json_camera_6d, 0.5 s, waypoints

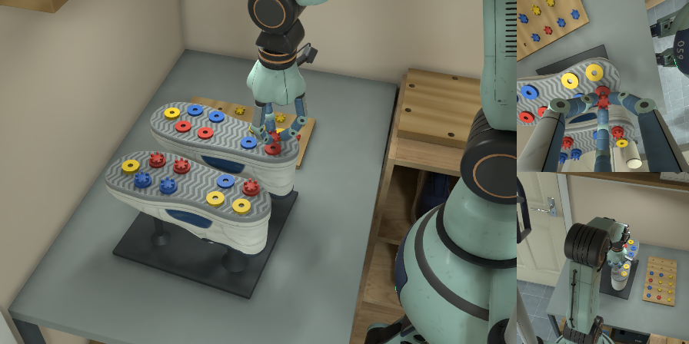R 28 -70 1025, -1 71 71, 34 67 -66, 17, tips 0 -16 147, 15 9 147, -14 8 147. Base. Camera 895, 1 -72 -70
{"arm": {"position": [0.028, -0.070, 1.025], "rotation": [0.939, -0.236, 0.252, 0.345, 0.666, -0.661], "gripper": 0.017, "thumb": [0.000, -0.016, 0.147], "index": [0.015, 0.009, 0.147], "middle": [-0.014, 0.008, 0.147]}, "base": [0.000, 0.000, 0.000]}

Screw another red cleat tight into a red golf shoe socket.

{"arm": {"position": [0.025, -0.060, 1.035], "rotation": [0.938, -0.237, 0.252, 0.346, 0.663, -0.664], "gripper": 0.002, "thumb": [0.000, -0.010, 0.145], "index": [0.007, 0.004, 0.143], "middle": [-0.006, 0.002, 0.143]}, "base": [0.000, 0.000, 0.000]}
